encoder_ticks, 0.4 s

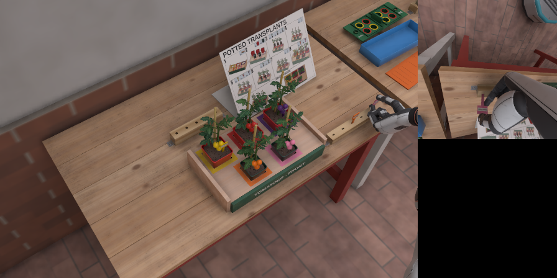R joints 47 86 27 34 66 109, 801 -526 866, 98 -8 -20, -14 46 -88, 11, tips 22 43 177, 22 86 178, 9 63 91, -14 60 81, -31 59 74. Torso joints 595. Base. Camera 56 461 2119, 54 -21 -82, -37 -93 0
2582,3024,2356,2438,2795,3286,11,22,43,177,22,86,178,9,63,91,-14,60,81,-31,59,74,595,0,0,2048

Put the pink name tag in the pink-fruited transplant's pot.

2583,2994,2387,2439,2794,3284,0,21,46,176,22,82,177,9,62,95,-14,59,84,-30,58,77,595,0,0,2048
